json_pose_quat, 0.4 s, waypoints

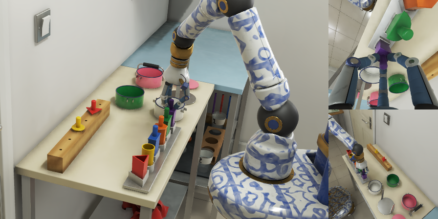R 284 -377 116, 5 -5 -100, 93 -37 7, 19, tips 0 -17 147, 16 10 147, -14 8 146. Base. Camera 612 1194 885, -17 -88 -44, -98 14 10
{"arm": {"position": [0.284, -0.377, 0.116], "rotation": [0.035, 0.828, 0.560, 0.008], "gripper": 0.019, "thumb": [0.000, -0.017, 0.147], "index": [0.016, 0.010, 0.147], "middle": [-0.014, 0.008, 0.146]}, "base": [0.000, 0.000, 0.000]}

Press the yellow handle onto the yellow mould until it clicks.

{"arm": {"position": [0.305, -0.371, 0.154], "gripper": 0.037, "thumb": [0.000, -0.027, 0.147], "index": [0.023, 0.013, 0.147], "middle": [-0.023, 0.013, 0.146]}}
